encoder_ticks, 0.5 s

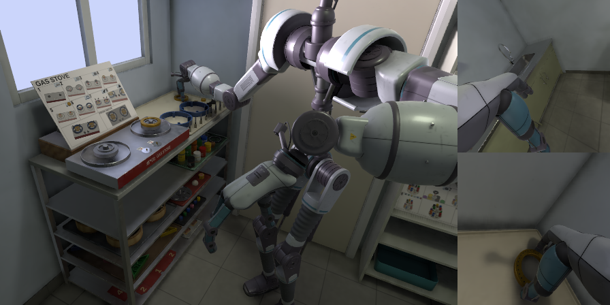R joints 14 39 70 63 -5 -67 25, 184 -1080 23, 0 -1 -100, -11 -99 1, 61, tips 21 1 153, 22 112 155, 9 54 83. L joints 69 92 -64 131 61 -58 47, 520 422 292, 0 0 -100, -100 0 0, 119, tips 22 14 152, 30 -130 154, 6 -130 154. Torso joints 552. Base. Camera 776 829 755, -40 -77 -50, -90 42 7
2204,2492,2846,2764,1986,1291,2337,61,21,1,153,22,112,155,9,54,83,2836,3097,1325,3534,2744,1389,2588,119,22,14,152,30,-130,154,6,-130,154,552,0,0,2048

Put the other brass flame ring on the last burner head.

2206,2479,2840,2834,1981,1235,2338,47,22,28,153,24,87,155,9,55,79,2836,3098,1324,3533,2745,1391,2587,119,22,14,152,30,-130,154,6,-130,154,552,0,0,2048
